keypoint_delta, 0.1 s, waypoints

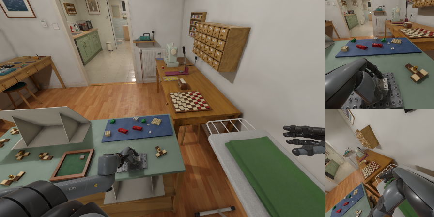R 366 285 230, -78 47 41, 57 25 78, 96, tips 17 -13 122, 29 106 124, 6 107 125, -18 107 121. L -148 658 399, 53 84 9, 38 -13 -92, 14, tips 15 -25 123, 25 -65 125, 6 -45 64, -14 -43 57. Camera 682, 0 60 80, 100 0 0

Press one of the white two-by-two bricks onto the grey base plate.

R499500501500501500499501500 L500501499501499495497501504t500501500i500499500m500500500r500500500
